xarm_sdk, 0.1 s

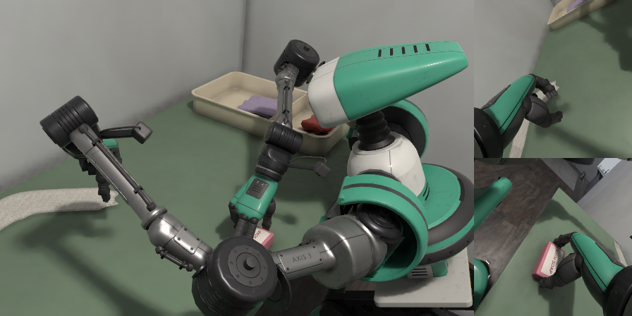R 346 194 24, 0 2 -100, 23 97 1, 81, tips 15 1 125, 23 96 126, 7 96 125, -9 40 59, -21 39 53. L 614 300 146, -1 -2 -100, -40 92 -1, 36, tips 15 -21 124, 24 -72 125, 6 -73 125, -10 -41 66, -21 -39 60. Base. Camera 170 861 644, 27 -81 -52, -93 -36 6
right.set_servo_cartesian([345.7, 194.1, 24.2, 179.2, -0.4, 166.5])
right.set_gripper_position(714)
right.move_thumb(14.9, 0.5, 125.4)
right.move_index(23.4, 96.1, 125.9)
right.move_middle(6.6, 96.3, 125.5)
right.move_ring(-9.3, 39.6, 58.6)
right.move_little(-21.0, 39.4, 53.4)
left.set_servo_cartesian([614.3, 300.1, 145.8, -179.2, -0.7, -156.7])
left.set_gripper_position(322)
left.move_thumb(15.0, -21.1, 124.2)
left.move_index(23.6, -72.2, 125.4)
left.move_middle(6.3, -72.8, 125.0)
left.move_ring(-9.9, -40.6, 66.0)
left.move_little(-21.0, -39.3, 59.6)
base.move(0.0, 0.0, 0.0)

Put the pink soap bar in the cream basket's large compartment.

right.set_servo_cartesian([349.8, 186.5, 50.3, 179.2, -0.5, 166.5])
right.set_gripper_position(584)
right.move_thumb(15.2, 15.2, 126.2)
right.move_index(22.7, 88.0, 127.0)
right.move_middle(6.6, 89.4, 125.5)
right.move_ring(-10.4, 40.6, 57.0)
right.move_little(-20.9, 40.3, 51.7)
left.set_servo_cartesian([614.2, 300.0, 145.8, -179.2, -0.7, -156.7])
left.set_gripper_position(324)
left.move_thumb(15.1, -20.9, 124.3)
left.move_index(24.1, -71.8, 124.7)
left.move_little(-21.6, -39.4, 59.1)
base.move(-0.1, -0.1, 0.0)
